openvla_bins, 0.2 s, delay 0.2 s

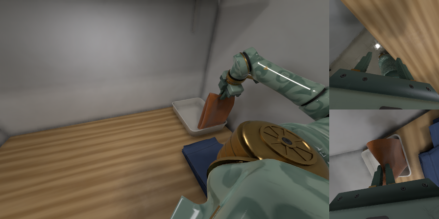R 286 -67 590, 5 45 89, 11 89 -45, 9. L -421 358 150, -7 77 63, 59 -48 65, 67. Base. Head -54 36. Camera 1318, 0 -81 -58

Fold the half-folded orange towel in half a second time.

123 126 133 128 126 128 14 128 128 128 128 128 128 155 128 128 128 128 128
